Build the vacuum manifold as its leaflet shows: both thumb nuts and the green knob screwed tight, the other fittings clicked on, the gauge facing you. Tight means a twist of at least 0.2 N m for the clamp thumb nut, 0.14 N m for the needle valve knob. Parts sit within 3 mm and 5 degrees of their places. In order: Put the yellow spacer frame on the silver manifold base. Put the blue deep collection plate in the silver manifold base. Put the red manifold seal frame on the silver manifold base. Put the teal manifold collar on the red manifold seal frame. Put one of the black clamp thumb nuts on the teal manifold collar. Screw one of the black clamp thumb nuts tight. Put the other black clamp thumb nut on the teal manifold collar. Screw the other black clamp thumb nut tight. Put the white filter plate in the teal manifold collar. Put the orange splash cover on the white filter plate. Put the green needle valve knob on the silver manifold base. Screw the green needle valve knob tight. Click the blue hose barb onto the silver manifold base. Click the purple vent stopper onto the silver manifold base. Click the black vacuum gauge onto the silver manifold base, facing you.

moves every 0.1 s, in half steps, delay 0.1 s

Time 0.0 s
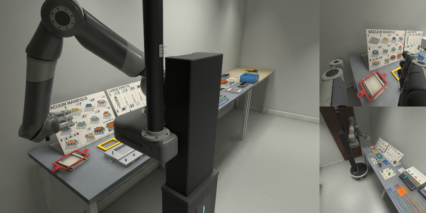C520 R367601476470534589592485537152t500408676i530590678m500590678r470590678e431488408

hold
B495500506
B483500520
B467499537
R506496491 B454498552
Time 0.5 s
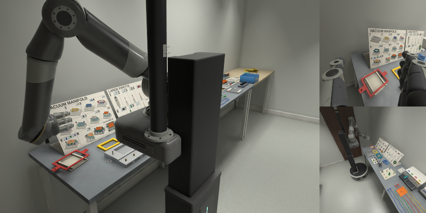C520 R369602469466535588590485541152t500408676i530590678m500590678r470590678e433488405

R506496491 B448497559
B449497558
R500500502 B456498549
B468499534
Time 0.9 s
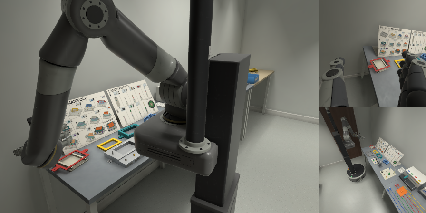C520 R384601429451534580582485556152t500408676i530590678m500590678r470590678e457488379

R497502506 B484500518
R495502507
hold
hold
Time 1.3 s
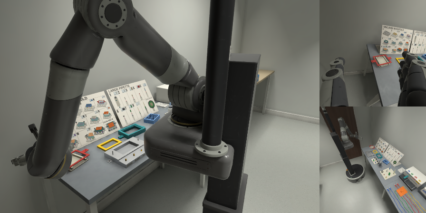C520 R388601420448534578579485560152t500408676i530590678m500590678r470590678e467488370

hold
hold
hold
hold
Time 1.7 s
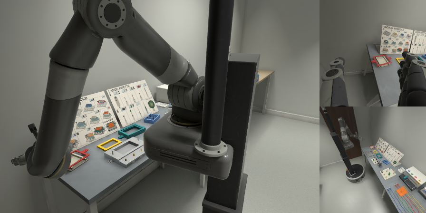C520 R388601420448534578579485560152t500408676i530590678m500590678r470590678e467488371

hold
Rt500498497m500499499
Rt500502500m500496500
Rt500528509m500494501
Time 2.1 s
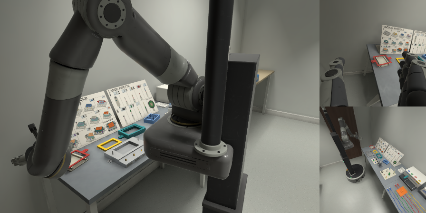C520 R388601420448534578579485560152t500408675i530590678m500589678r470590678e467488371

Rt500536510m500492501
Rt500539508m500492501
Rt500543502m500493501
Rt500543497m500493500
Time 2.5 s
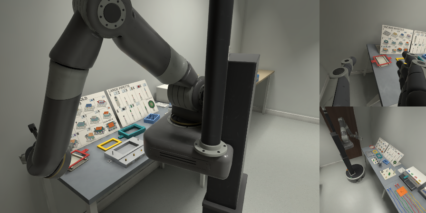C520 R388601420448534578579485560113t500444685i530590678m500579679r470590678e467488371

Rt500542492m500493500
Rt500540487m500493500
Rt500538482m500493500
Rt500536477m500493499
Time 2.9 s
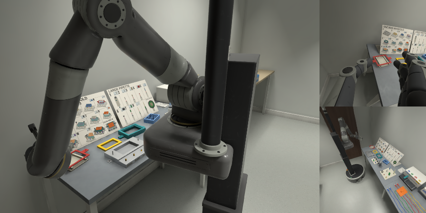C520 R388601420448534578579485560055t500493677i530590678m500571679r470590678e467488371

Rt500528475m500493499
Rt500519476
Rt500512478e509504487
Rt500508479e517508473
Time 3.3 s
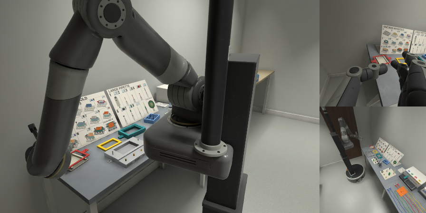C520 R388601420448534578579485560014t500526650i530590678m500563678r470590678e467488371

Rt500505486e522510468
Rt500502492e522512468
Rt500500494e522512470
Re521512474
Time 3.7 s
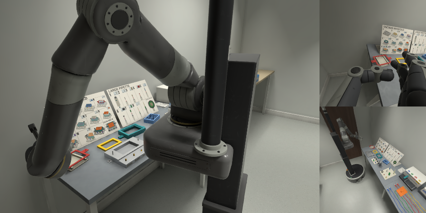C520 R388601420448534578579485560008t500532631i530590678m500563678r470590678e471490364

R501500504498500502500
R502500513496502501500t500500499
R502502523491504502500t500500499
R502504531485504503500
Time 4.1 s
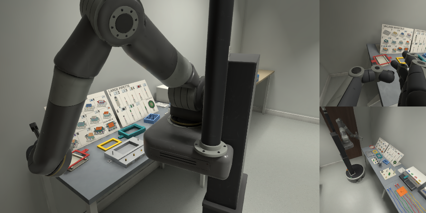C520 R388601422448536578579487559009t500531628i530590678m500563678r470590678e474491362

R504506544479506504500t500500499
R504510562473510505500t500500499
R505514582466514508500t500500499
R507516599460516509500
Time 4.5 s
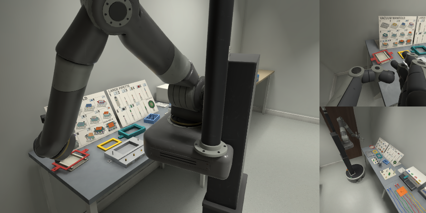C520 R389604433451547574583500555009t500531627i530590678m500563678r470590678e471486369

R509520614456520508500
R509524622454524507500
R510526620456524506500
R511528614458524504500
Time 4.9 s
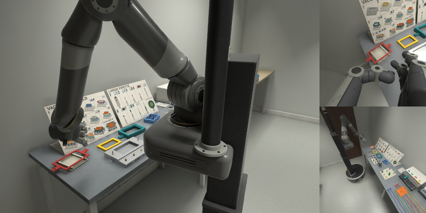C520 R391609458458566563590522537009t500531627i530590678m500563678r470590678e465479388

R509528612460524505500e466500581
R507530611463526503500e462512570
R511536614464528499500e458520583
R512540620464528499500e454530591
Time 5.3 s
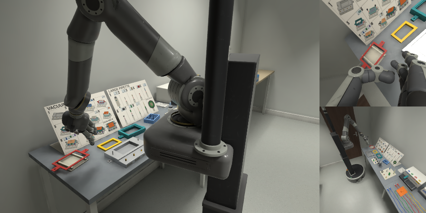C520 R393616482467581549594532510009t500531627i530590678m500563678r470590678e457478407

R513544625464530499500e446548581
R514548621466532498500e443564577
R512550616468530496500
R516552617469530494500
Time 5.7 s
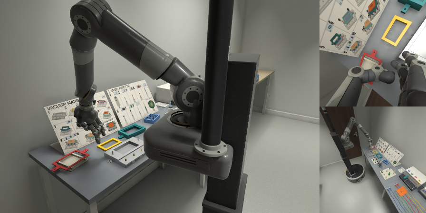C520 R397627508478592532593529479009t500531627i530590678m500563678r470590678e446489425

R517554613469532492500
R518556607471532492500
R516554595477528494500
R517548583481524494500
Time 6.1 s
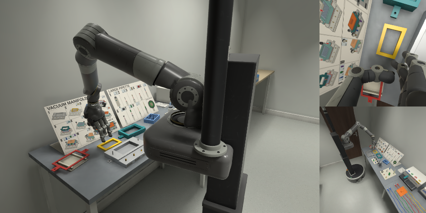C520 R401639532490598514586516452009t500531627i530590678m500563678r470590678e437508446

R512542565485520495500
R509536551489516496500
R506528534493510497500
R506520522496506497500
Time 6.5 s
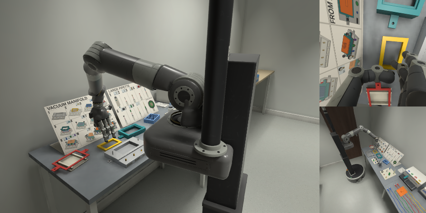C520 R404648546496600504579506439009t500531627i530590678m500563678r470590678e437524464

R504512511498504500500
hold
hold
hold
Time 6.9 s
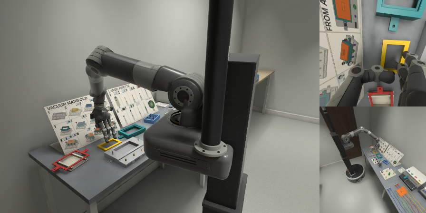C520 R404650548496600503577504437009t500531627i530590678m500563678r470590678e438528468

R496506501500498500500
R493514503
R494526501
R496532501
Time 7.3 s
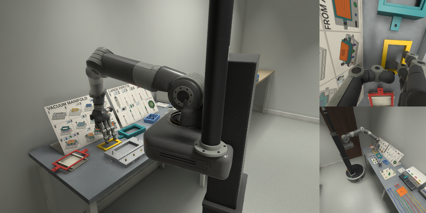C520 R404652548497600503578504438009t500531627i530590678m500563678r470590678e438530469

R500532500
R500526502
R500518500
R500512500
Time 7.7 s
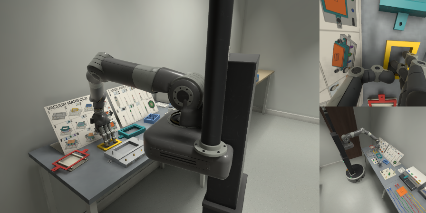C520 R403659548497600503578504437009t500531627i530590678m500563678r470590678e438535470

hold
Rm500499500
Rm500498500
hold
Rm500488500
Rm500480500
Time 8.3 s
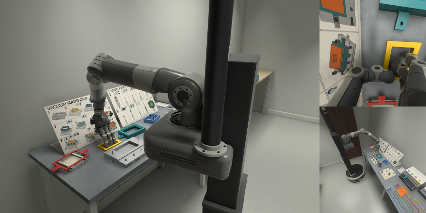C520 R403660548497600503578504438008t500531627i530590678m500562678r470590678e438536471

hold
hold
hold
Ri500503499r500503499
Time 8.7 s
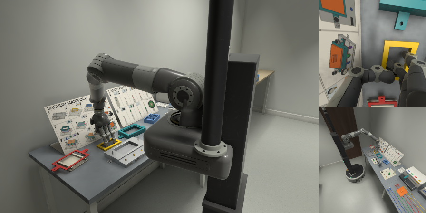C520 R403660548497600502578504438000t500531627i530589679m500550678r470589679e438536471

Ri500505498r500505498
Ri500506497r500506497
Ri500507497r500508497
Ri500508496r500509496
hold
R500502498
hold
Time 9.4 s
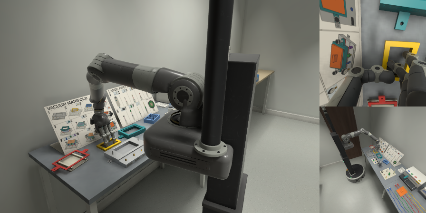C520 R403660548496600503578504437000t500531627i530591677m500551678r470591678e438536471

hold
R500496500
R500488500
R500480500
R500474500
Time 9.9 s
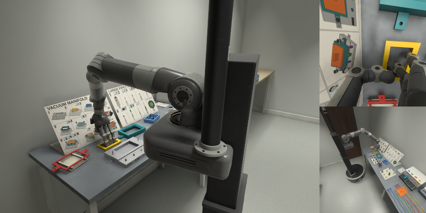C520 R403658548496600503578505437000t500531627i530592677m500552679r470592678e438535470

R500474500
R500476500
R502482500
R502492500
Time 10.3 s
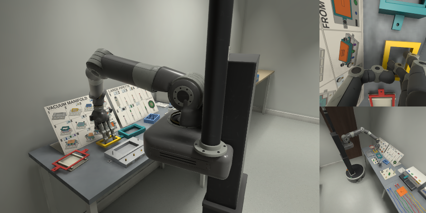C520 R403653548496600503578505438000t500531627i530592677m500552679r470592678e438531469

R500498500
hold
hold
hold
R504490499
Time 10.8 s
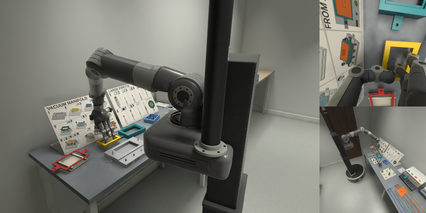C520 R403652548496600503578505438000t500531627i530592677m500552679r470592678e438530469

R511482494
R528476481
R549474469
R568478456500500502500
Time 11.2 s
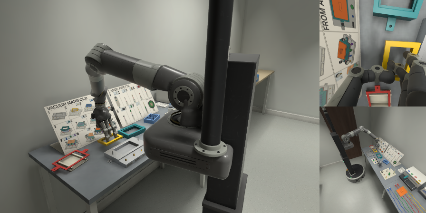C520 R408649545496600503578505438000t500531627i530592677m500552679r470592678e438526467

R581486448500500502500
R579496448500498502500
R572502453
R558510462500500500500
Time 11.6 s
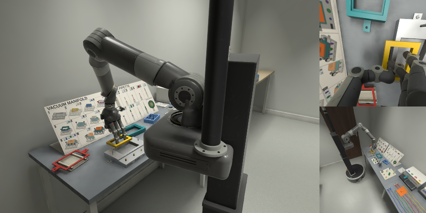C520 R424646534494600504578507438000t500531627i530592677m500552679r470592677e440512461

R544514472
R528514483
R514512490
R505508497
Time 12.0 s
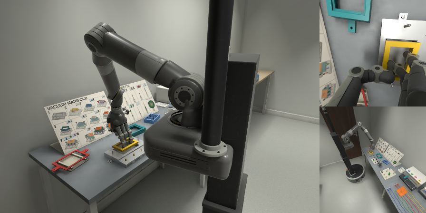C520 R432649529493600504578508438000t500531627i530592677m500552679r470592677e442507460

hold
hold
hold
R502502500502502500500
R504506501504502503500
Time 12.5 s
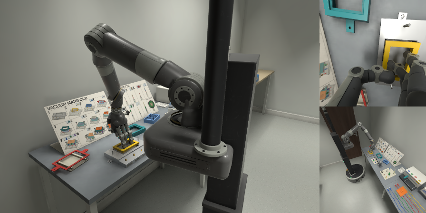C520 R433650529494600504578507438000t500531627i530592677m500552679r470592677e442508460

R502508500
R500506500
R500508500
R500510500
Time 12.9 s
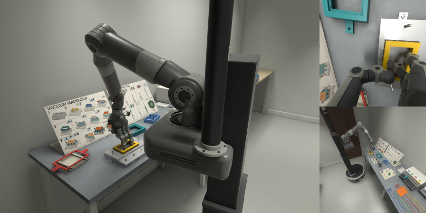C520 R433651529492600505578509438000t500531627i530592677m500552679r470592677e442508461

R500516500
R500518500
R500518500
R500514498
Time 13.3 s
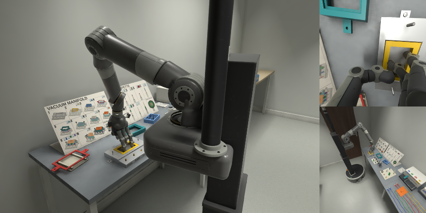C520 R433655529492600505578509438000t500531627i530592677m500552679r470592677e441510462

hold
hold
R500500500
hold
Ri500498502m500509500r500498501
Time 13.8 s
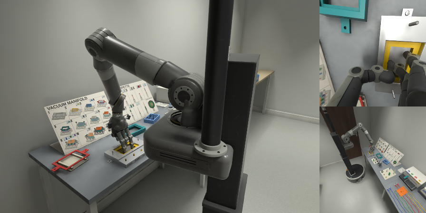C520 R433657529492600505578509438000t500531627i530592677m500553679r470592677e441511463

Ri500496503m500516500r500496502
Ri500495503m500519498r500495502
Ri500497502m500518498r500498501
Ri500498500m500504499r500501499
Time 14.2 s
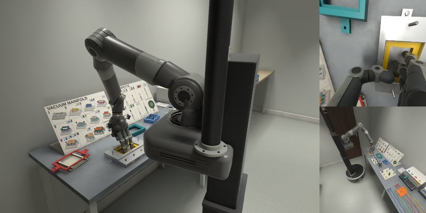C520 R433657529493600505578509438015t500531627i530590679m500569678r470589679e441511462

Ri500501498m500492501
Ri500506496m500488501
Ri500506496m500491501
Rt500500499i500502499
